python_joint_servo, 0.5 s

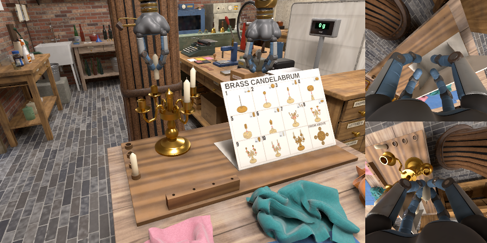R joints 35 96 -107 142 77 -75 -13, 402 -68 323, 5 1 -100, -53 85 -2, 14, tips 0 -16 180, 18 0 178, 0 18 180, -17 0 180. L joints 69 101 -115 132 81 -64 -19, 485 336 285, 0 0 -100, -15 99 0, 40, tips 0 30 179, 30 0 179, 0 -30 179, -30 0 179. Torso joints 561. Base. Camera 1278 -249 515, -86 27 -44, 32 95 -4
right.servo_j([0.605, 1.669, -1.870, 2.486, 1.338, -1.317, -0.229])
right.gripper.move(0.014)
right.move_thumb(0.000, -0.016, 0.180)
right.move_index(0.018, 0.000, 0.178)
right.move_middle(0.000, 0.018, 0.180)
right.move_ring(-0.017, 0.000, 0.180)
left.servo_j([1.204, 1.766, -2.013, 2.301, 1.418, -1.115, -0.336])
left.gripper.move(0.040)
left.move_thumb(0.000, 0.030, 0.179)
left.move_index(0.030, 0.000, 0.179)
left.move_middle(0.000, -0.030, 0.179)
left.move_ring(-0.030, 0.000, 0.179)
torso.move(0.561)
base.move(0.000, 0.000, 0.000)

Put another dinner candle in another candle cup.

right.servo_j([0.628, 1.635, -1.943, 2.490, 1.254, -1.308, -0.232])
right.gripper.move(0.000)
right.move_thumb(0.000, -0.007, 0.176)
right.move_index(0.007, -0.001, 0.172)
right.move_middle(-0.001, 0.004, 0.172)
right.move_ring(-0.004, 0.001, 0.172)
left.servo_j([1.205, 1.766, -2.013, 2.300, 1.418, -1.114, -0.337])
